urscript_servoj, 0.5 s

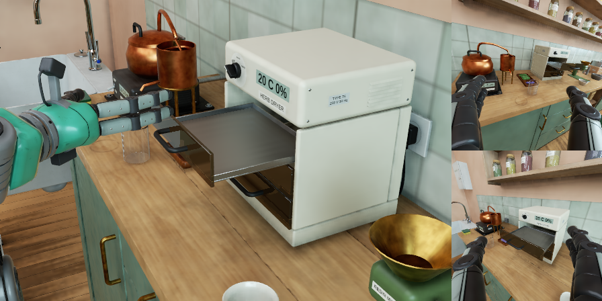R joints 123 -4 24 35 34 31 -24, 224 -418 374, 99 14 -7, 14 -99 7, 126, tips 0 -75 146, 12 74 147, -12 74 147. L joints 42 5 28 28 28 25 -21, 488 321 271, 55 -83 -7, -83 -56 10, 126, tips 0 75 145, 12 -74 147, -12 -74 147. Camera -280 -948 650, 74 51 -44, 57 -82 -1
servoj([2.1441, -0.0725, 0.4206, 0.6023, 0.5928, 0.5407, -0.4266]) # right
rq_move(0) # right
set_thumb([0.000, -0.075, 0.146]) # right
set_index([0.012, 0.074, 0.147]) # right
set_middle([-0.012, 0.074, 0.147]) # right
servoj([0.7343, 0.0853, 0.4920, 0.4962, 0.4918, 0.4432, -0.3636]) # left
rq_move(0) # left
set_thumb([0.000, 0.075, 0.145]) # left
set_index([0.012, -0.074, 0.147]) # left
set_middle([-0.012, -0.074, 0.147]) # left

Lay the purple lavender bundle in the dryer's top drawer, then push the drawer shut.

servoj([2.0078, -0.0916, 0.3695, 0.5817, 0.6626, 0.5123, -0.3410]) # right
rq_move(38) # right
set_thumb([0.000, -0.063, 0.146]) # right
set_index([0.012, 0.061, 0.147]) # right
set_middle([-0.012, 0.061, 0.147]) # right
